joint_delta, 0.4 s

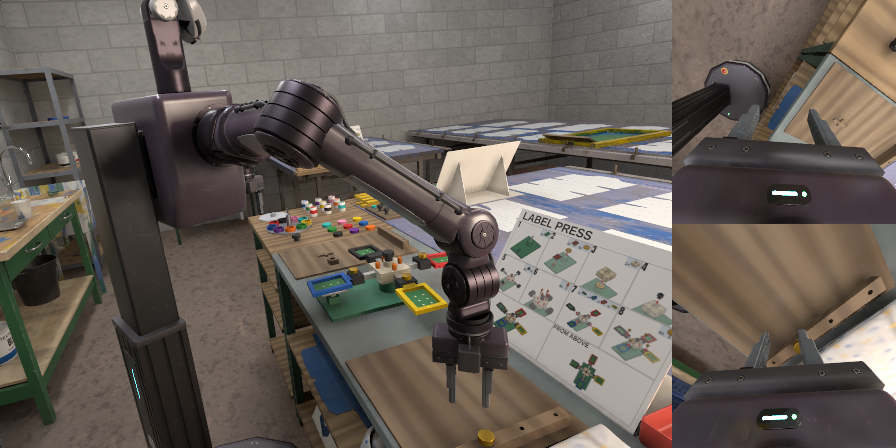R joints 67 110 -109 87 -50 10 -141, 174 -649 81, 0 1 -100, 50 -87 -1, 40. L joints 123 70 -131 129 -76 2 59, 356 287 212, 0 0 -100, 100 5 0, 70. Torso joints 813. Base. Camera -350 -961 575, 63 72 -29, 73 -67 -9

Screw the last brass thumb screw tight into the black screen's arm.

R449472500402534570262500 L501501500500499500499501 B500500500
